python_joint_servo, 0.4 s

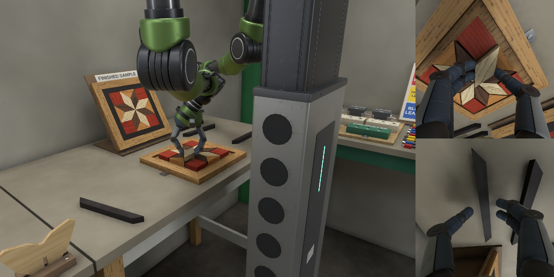R joints 22 10 68 21 -41 147, 547 -385 41, 0 0 -100, -100 1 0, 40, tips 0 -29 145, 12 28 147, -12 28 147. L joints -67 -4 86 -37 -98 -68, 267 -48 56, 0 1 -100, 71 70 1, 31, tips 0 25 146, 12 -23 147, -12 -23 147. Torso joints 838. Base. Camera -352 642 426, 58 -74 -34, -79 -61 -1
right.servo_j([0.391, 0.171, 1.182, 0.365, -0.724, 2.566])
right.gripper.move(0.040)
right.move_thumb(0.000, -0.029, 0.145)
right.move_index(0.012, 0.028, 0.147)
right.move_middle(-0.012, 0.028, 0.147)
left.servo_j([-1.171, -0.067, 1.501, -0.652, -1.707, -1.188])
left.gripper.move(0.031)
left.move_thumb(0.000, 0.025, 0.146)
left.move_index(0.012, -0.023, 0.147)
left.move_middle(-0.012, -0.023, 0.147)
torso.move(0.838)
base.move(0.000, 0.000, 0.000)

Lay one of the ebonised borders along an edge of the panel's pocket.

right.servo_j([0.391, 0.176, 1.164, 0.370, -0.712, 2.560])
right.gripper.move(0.033)
right.move_thumb(0.000, -0.026, 0.145)
right.move_index(0.012, 0.024, 0.146)
right.move_middle(-0.012, 0.024, 0.146)
left.servo_j([-1.172, -0.064, 1.486, -0.648, -1.697, -1.182])
left.gripper.move(0.016)
left.move_thumb(0.000, 0.019, 0.145)
left.move_index(0.012, -0.019, 0.146)
left.move_middle(-0.012, -0.019, 0.146)
